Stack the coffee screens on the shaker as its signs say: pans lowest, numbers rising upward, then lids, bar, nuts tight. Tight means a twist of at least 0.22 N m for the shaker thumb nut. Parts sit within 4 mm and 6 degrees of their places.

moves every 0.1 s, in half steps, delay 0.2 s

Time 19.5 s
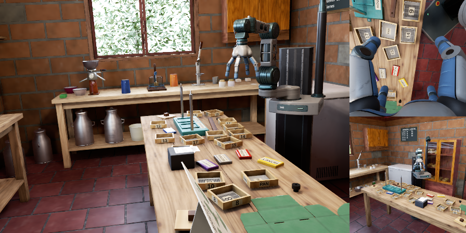C512 R592542695500600500583500445158t500411658i589500658m500589658r411500658e643484745

R467562510500536500500t500512503i481500504m500481504r519500504
R467566510500538500500t500503501i495500501m500495501r505500501
R467564510499538502500t500510501i484500502m500484502r516500502
R465564509499536502500t500494498i509500497m500509497r491500497
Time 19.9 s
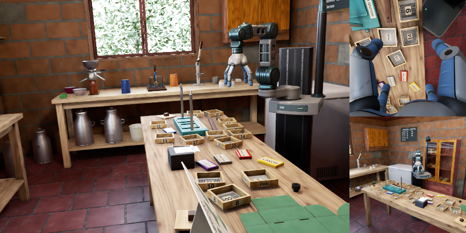C512 R586554697501600500568500427140t500419660i578500660m500578660r422500660e641484743

R465564509499536502500t500502500i497500500m500497500r503500500
R465566509499538502500t500493498i511500497m500511497r489500497
R467566510500538500500
R467564510500538500500
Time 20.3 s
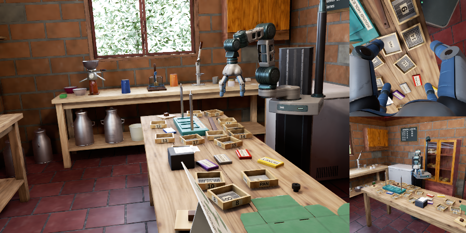C512 R578568699500600500546500411139t500420659i577500660m500577660r423500660e636485740

R467564510499538502500
R467564510499536502500
R465564509499536502500
R465566509500538500500
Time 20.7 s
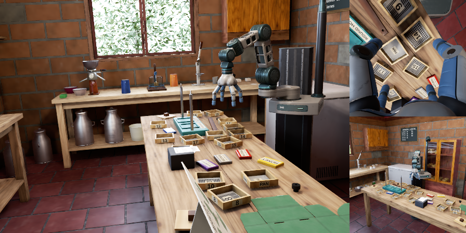C512 R572582701500600500520500402150t500415658i584500658m500584658r416500658e628486736

R466566507499538502500
R468566508499536502500
R467566510499536502500
R467568510500536500500
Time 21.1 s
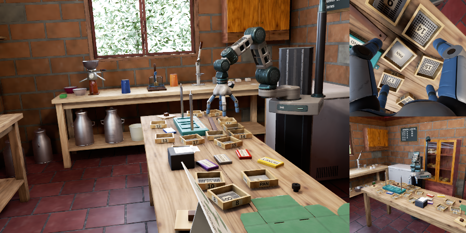C512 R564596703500600500493500400150t500415658i584500658m500584658r416500658e618490732

R467570510500536500500
R470570507499532502500
R475568506499526502500
R485554506499518502500
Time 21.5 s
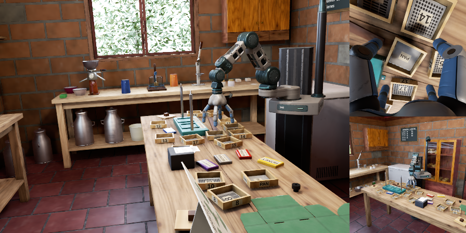C512 R558611705501600500467500405150t500415658i584500658m500584658r416500658e607496728

R493538502
R499518502
R500506500502500501500
hold
